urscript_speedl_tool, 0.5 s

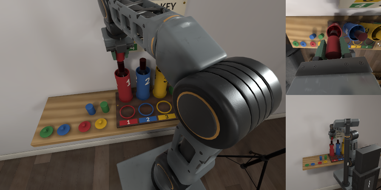R -90 295 452, -10 95 29, 95 0 32, 36. Base. Camera 592, 0 77 64, 100 0 0

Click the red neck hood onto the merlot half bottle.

speedl(in_tool([-0.007, -0.001, 0.038, 0.00, 0.00, 0.00]), a=5)
rq_move(255)
set_base([0.000, 0.000, 0.000])
